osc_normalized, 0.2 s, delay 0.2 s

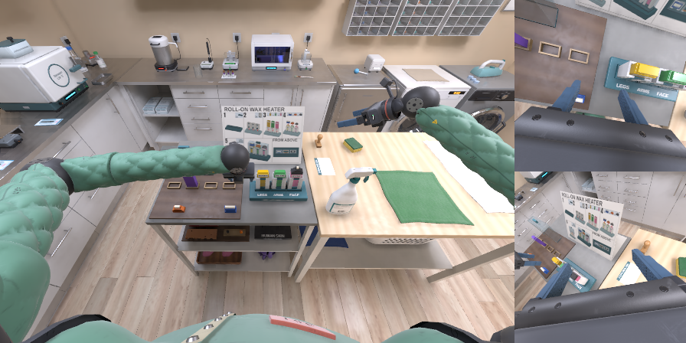R 783 -334 1262, 54 59 -60, 71 -71 -6, 110. L 645 72 1069, 38 0 -92, 1 -100 1, 69. Base. Camera 143 -2 1671, 67 1 -74, 2 -100 0

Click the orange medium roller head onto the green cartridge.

[0.000, 0.000, 0.000, 0.000, 0.000, 0.000, -1.00, -0.068, 0.269, -0.080, 0.000, 0.000, 0.000, -0.26, 0.000, 0.000, 0.000]
